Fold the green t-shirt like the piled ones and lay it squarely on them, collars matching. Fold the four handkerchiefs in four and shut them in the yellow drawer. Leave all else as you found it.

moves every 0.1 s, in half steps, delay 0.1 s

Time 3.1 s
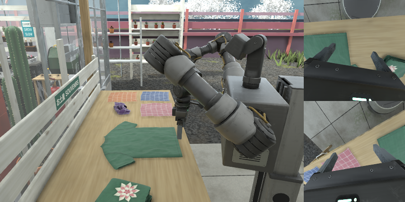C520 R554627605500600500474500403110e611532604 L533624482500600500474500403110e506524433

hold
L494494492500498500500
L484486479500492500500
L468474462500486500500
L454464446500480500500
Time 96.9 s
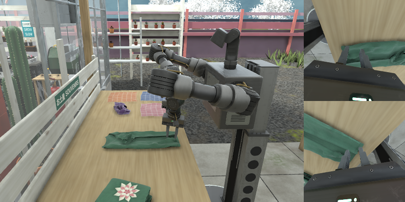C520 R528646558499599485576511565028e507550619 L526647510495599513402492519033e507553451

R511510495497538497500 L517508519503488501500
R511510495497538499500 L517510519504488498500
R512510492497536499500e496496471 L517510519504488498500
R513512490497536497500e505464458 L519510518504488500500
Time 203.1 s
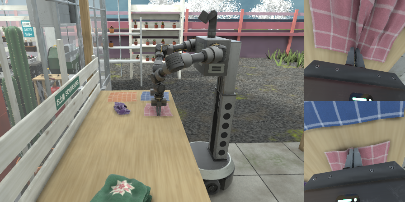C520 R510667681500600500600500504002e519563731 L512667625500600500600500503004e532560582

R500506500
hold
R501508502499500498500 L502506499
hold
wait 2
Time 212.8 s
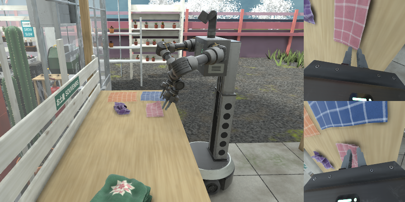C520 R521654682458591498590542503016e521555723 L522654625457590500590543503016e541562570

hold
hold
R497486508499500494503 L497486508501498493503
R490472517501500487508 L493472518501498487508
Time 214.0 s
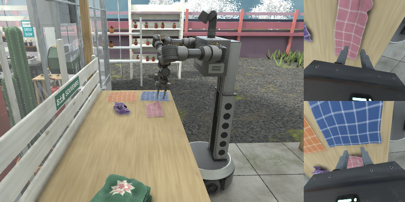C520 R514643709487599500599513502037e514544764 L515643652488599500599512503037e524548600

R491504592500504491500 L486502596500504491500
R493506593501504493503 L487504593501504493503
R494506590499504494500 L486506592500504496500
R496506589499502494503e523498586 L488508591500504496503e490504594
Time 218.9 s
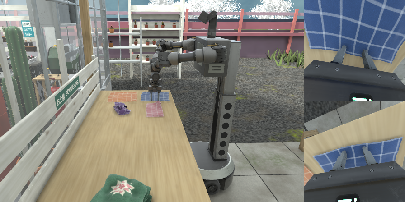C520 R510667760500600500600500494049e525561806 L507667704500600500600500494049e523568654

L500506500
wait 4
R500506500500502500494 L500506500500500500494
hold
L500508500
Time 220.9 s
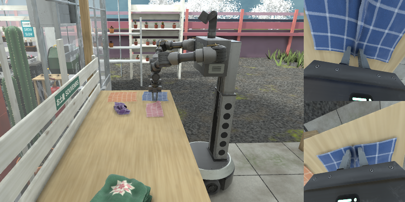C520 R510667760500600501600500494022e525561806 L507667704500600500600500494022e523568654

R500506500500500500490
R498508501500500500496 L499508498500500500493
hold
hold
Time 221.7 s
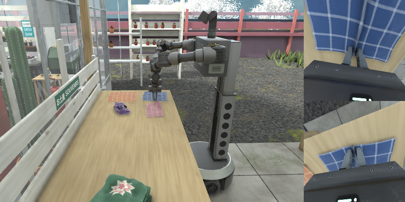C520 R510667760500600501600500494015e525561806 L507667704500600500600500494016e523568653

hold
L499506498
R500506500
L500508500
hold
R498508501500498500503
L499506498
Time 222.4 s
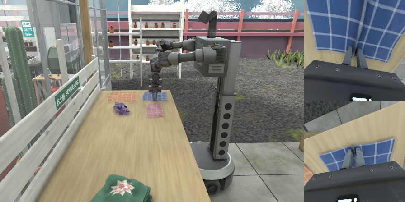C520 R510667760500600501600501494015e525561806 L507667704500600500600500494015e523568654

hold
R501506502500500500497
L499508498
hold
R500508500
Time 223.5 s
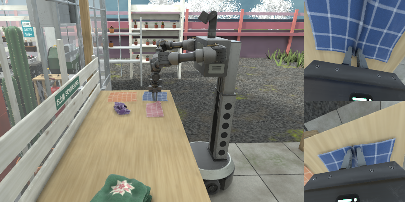C520 R510667760499600501600501494016e525561806 L507667704500600500600500494015e523568654

R500508500499500498497 L499506498
hold
hold
R501506502
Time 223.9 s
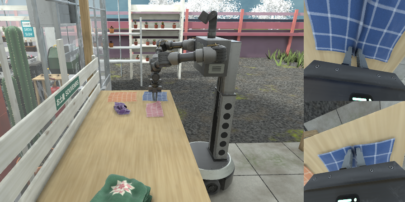C520 R510667760500600500600500494013e525561806 L507667704500600500600500494015e523568653

L500508500
hold
R500508500
R500508500500502500503 L499506498
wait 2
L500508500
R501506502
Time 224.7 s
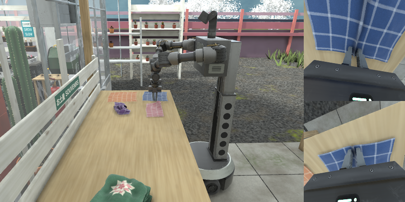C520 R510667760500600500600500494013e525561806 L507667704500600500600500494015e523568653

R501506502500500500503
R501508502500500500497
L499506498
hold
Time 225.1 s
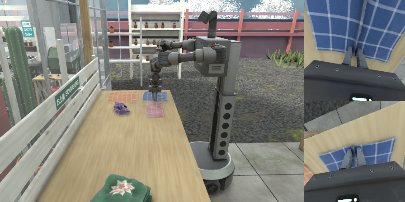C520 R510667760500600500600501494014e525561806 L507667704500600500600500494015e523568654

R498506501
L499508498
hold
R500508500
R500508500500500500503
hold
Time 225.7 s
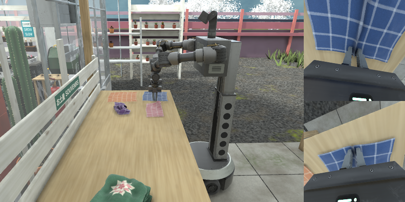C520 R510667760500600500600500494013e525561806 L507667704500600500600500494015e523568653

hold
R501506502500500500497
L500506500
R500508500500500500492 L500506500498500501492
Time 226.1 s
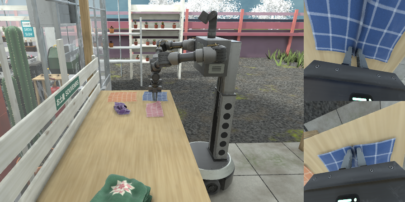C520 R510667760499600500600501494013e526561806 L507667704500600500600500494015e523568653

R498508501500500500493 L499508498498500501492
L499508498500500500494
R499506503 L497506499
hold
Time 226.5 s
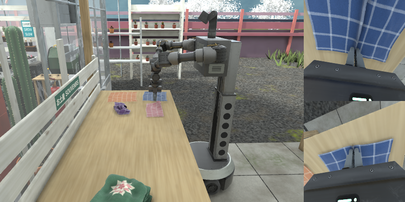C520 R510667760499600500600501494003e526561806 L507667704500600500600500494004e523568654

L497508499
R500508500 L500508500500500500495
hold
hold
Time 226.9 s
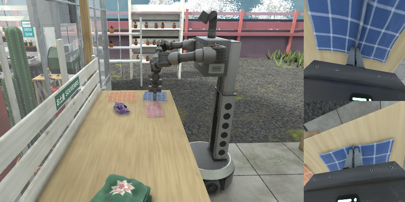C520 R510667760499600500600501494003e525561806 L507667704500600500600500494002e523568654

hold
L500506500
R501506502
hold
L500508500
hold
R500508500
L500506500
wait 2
L500508500
R501506502
hold
L500506500
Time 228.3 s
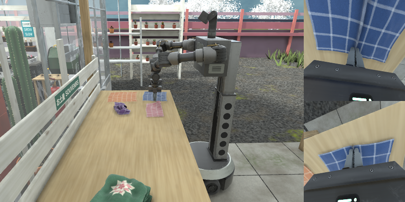C520 R510667760499600500600501494003e526561806 L507667704500600500600500494002e523568654

R500508500
hold
hold
L500508500
R501506502
hold
hold
R500508500 L500506500
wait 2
L500508500
R501506502
hold
L500506500
R498508501
hold
L500508500
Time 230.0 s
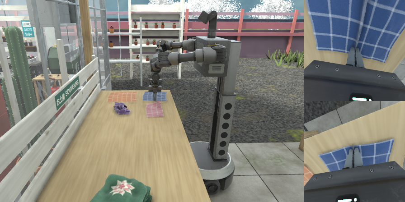C520 R510667760499600500600501494003e526561806 L507667704500600500600500494002e523568654

R501506502
hold
hold
R498508501 L500506500
hold
hold
L500508500
R501506502
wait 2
R498508501
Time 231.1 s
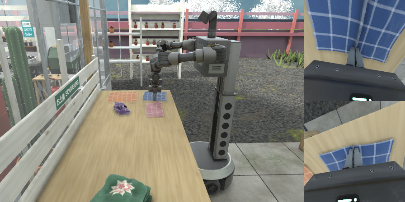C520 R510667760500600500600500494003e526561806 L507667704500600500600500494002e523568654

L500506500
hold
hold
L500508500
R500506500
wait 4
R499494503 L500494500
R499480503499498498500 L500478500
R499458503499498498495 L499458498499500498500
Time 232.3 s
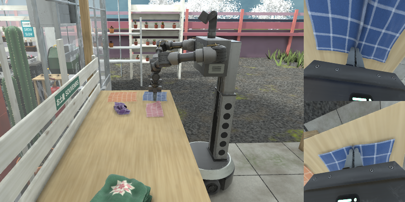C520 R510666760500600500600500494002e526560807 L507666704500600500600500494002e522567653

R500444500 L499442498
R494438501500498500500 L497438497498498501500
R485442500500494500500 L489440496500494500500
R470448500499492498500e498456496 L480448496499492498500
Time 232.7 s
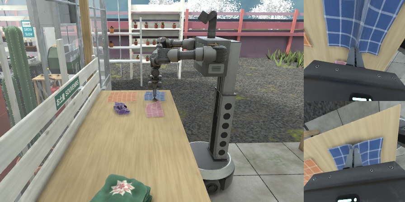C520 R509655761500600500600500496002e527552809 L506655704500600500600500495002e521558651

R457456502499494498500 L472456497499492498500
R448462501500494500500 L466462498498494501500
R447466500503494501500 L463466497498494501500
R445468499503494501500 L459468496500494500500
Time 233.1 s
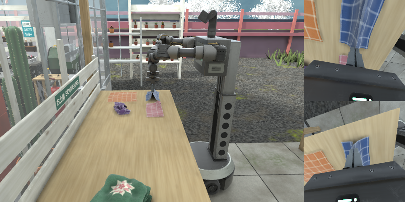C520 R500646760501600499600499501002e525545806 L500646704500600500600500500002e521552652

R443472499500494500500 L456472495500494500500
R440474498500496500500 L449476494
R441478500 L444478497
R439482501 L439482496
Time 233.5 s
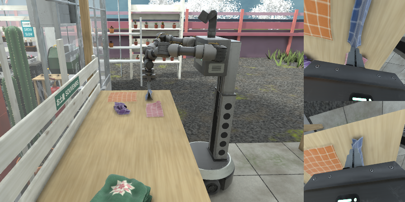C520 R488640760501600499600499504002e523543800 L491640703501600500600499503002e522550656

R441488500 L439488496
R452492500 L448492497
R468498501 L462496497
R483500501 L479500498
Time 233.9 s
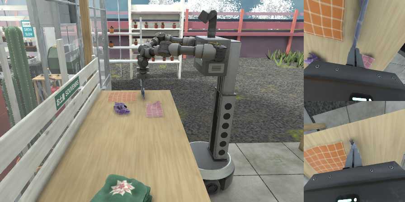C520 R477638759501600499600499504002e520542794 L479638703501600500600499503002e526551666

hold
hold
hold
hold
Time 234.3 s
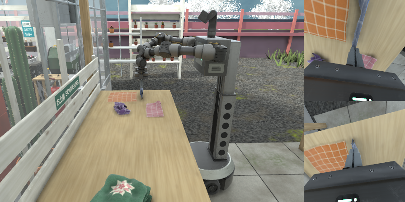C520 R476637759501600499600499504002e520543793 L478638703501600500600499503002e526552668

hold
hold
hold
hold
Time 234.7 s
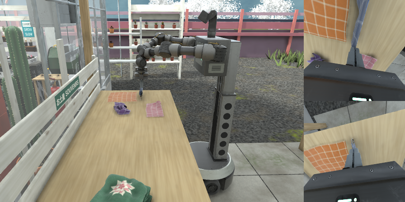C520 R476638759501600499600499504002e520543793 L478638703501600500600499503002e526552668

hold
hold
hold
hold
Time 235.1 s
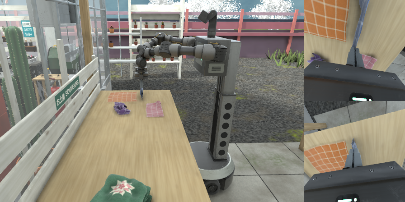C520 R476638759501600499600499504002e520543793 L478638703501600500600499503002e526552668

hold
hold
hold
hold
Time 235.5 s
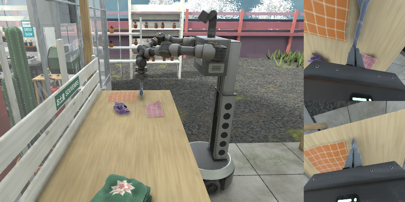C520 R476638759501600499600499504002e520543793 L478638703501600500600499503002e526552668

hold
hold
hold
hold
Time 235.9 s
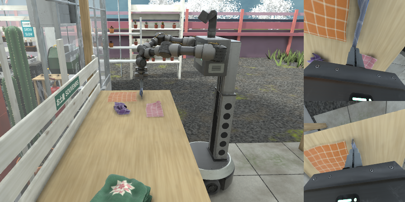C520 R476638759501600499600499504002e520543793 L478638703501600500600499503002e526552668

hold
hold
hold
R512502501501500502500 L510504498499500503500
R521504502500500504500e509496520 L519504498500500504500
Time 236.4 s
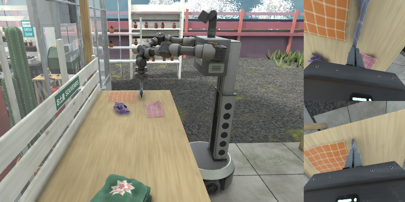C520 R476638760500600499600500504002e520543794 L478638703500600500600500503002e526551666

R531508501501502508500e512496527 L530506498499500507500
R539512500502502510500e515498533 L537510499500502509500
R544514500500500511500 L541514499499502512500
R545516502501500513500 L542516501499500513500
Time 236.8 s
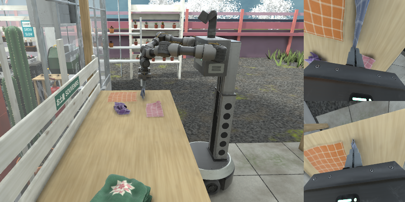C520 R483640759494600500600506503002e523542800 L485640703494600499600506503002e522550656

R543520503500500515500 L542518501500500515500
R540520502499500518500 L539520500500500515500
R538522503499500518500 L539522500499500518500
R538524501499500518500 L538524501499500518500
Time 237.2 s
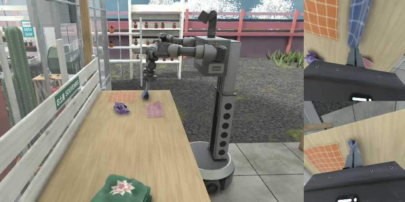C520 R491644760482598500598518503002e526545808 L493644703482598499598518503002e521551651

R536528502499500518500 L535526500499500518500
R534528502499500518500 L532526499499500518500
R533528501499500518500 L532528499499500518500
R533528501500502520500 L532528499499500518500
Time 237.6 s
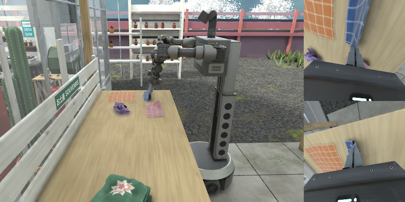C520 R498649760470595499595530503002e529550812 L500649704470595499595530502002e521555651

R533530501500500520500 L532528499500500520500
R531528501501500522500e503534507 L530530500498500521500
R531528501501500522500e503538507 L530530500499500522500
R531530501499500522500e509544511 L529528500497500523500
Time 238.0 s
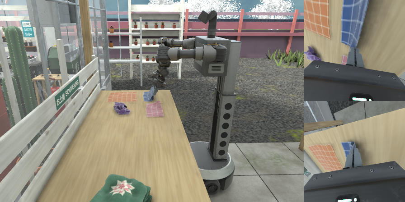C520 R504655760456590499590544503002e530557814 L506655704456590499590544502002e522560656

R529530502499500522500e521560517 L528528499499500522500
R529530502499500522500e532572527 L526528499498498521500
R529530500500500520500e537574534 L529528500499498518500
R528530499499500518500e548568540 L529528500499500518500
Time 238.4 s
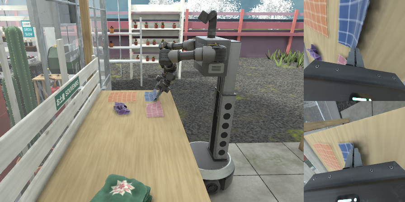C520 R510661760444583498583556503002e535571818 L512661704444583498582556503002e526567664

R524526496498500514500e555556544 L523524498498500514500
R518516501499500512514e555540544 L517518499499500512514
R509504505501500508500e537524525
hold
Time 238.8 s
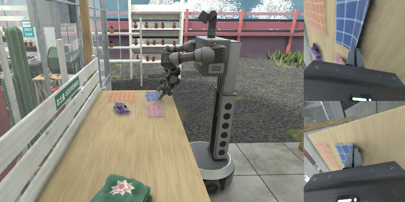C520 R514665761437578499578563503002e544579826 L515665704437578498578563502016e529572670

hold
R498500496
hold
hold
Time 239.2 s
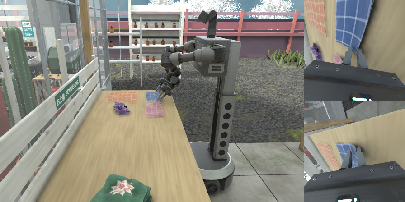C520 R514665761437577499577563503016e545579826 L515665704437578498578563502016e529572670

hold
R502500495499500498500 L502500499
R510498489497498493500 L508496499500500496500
R516492493499498487500e465486472 L515490500500500489500
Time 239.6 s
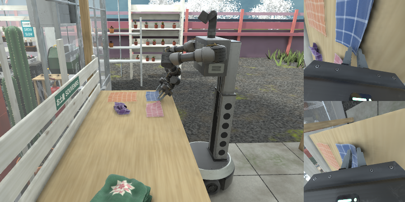C520 R515665760438579498578562502016e543579825 L516664704438578498578562502016e529572670

R520482500501500482500e449472455 L520480500501500482500
R518474507502502479500e446458452 L522474501501500478500e485460476
R516460506503502472500e448438457 L517460499501500473500e480436474
R511452506503502468500 L513452501501500469500e478434461
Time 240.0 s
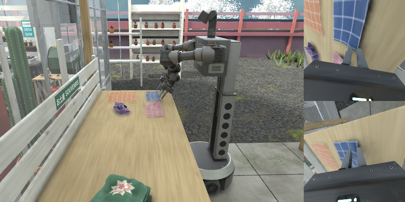C520 R519659760450587497587550503016e534571817 L520659704450587498587550502016e526563666

R506460504503502477500 L509462500501500478500e483452468
Le493484485
hold
L498500501
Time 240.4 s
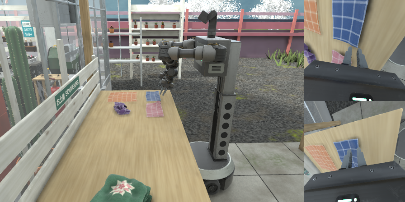C520 R520654761459591499591541503016e531564815 L521654704459591499591541502016e524558662

L498498501
hold
hold
hold
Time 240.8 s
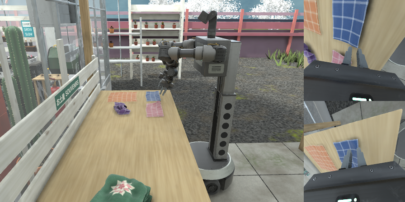C520 R519654761459591499591541503016e531563815 L521654704459591499591541502016e524558662

R499500498
hold
hold
hold
R487488499501500493504 L487488499499500494504
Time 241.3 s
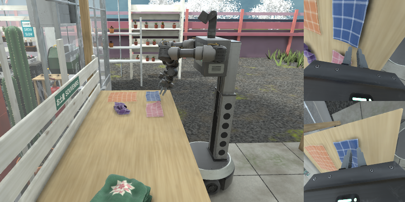C520 R519654760459591499591541503016e531563815 L521654704459591499591541502016e524558662

R471474498501500487512 L471474500501500487512
R450458496501500478500 L448460497501500478500
R436450494501500473519 L437452495502500471511
R430452494501500469500 L430452494501500469500
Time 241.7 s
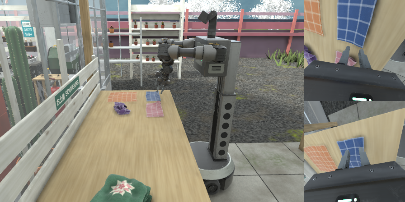C520 R510647760472596500596528503037e531554815 L512647704472596499596528503037e521552652

R429462492499500468506 L428462495501500469506
R425476494499500472500 L426478496500500471500
R419488495500500476505 L422490498502500475505
R412498495501500482500e465494437 L418500497501500482500
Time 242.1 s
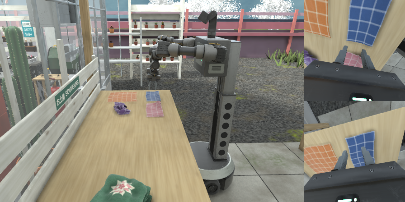C520 R495641759492600500600508503048e526549808 L497642703493600500600507503047e521549650

R409504493501500487500e464496435 L416506494501500487503
R423506495501500493500e471504441 L431506493500500491500
R445506499500500496500e480508454 L450506496500500496500
R471504500e490504472 L475504498
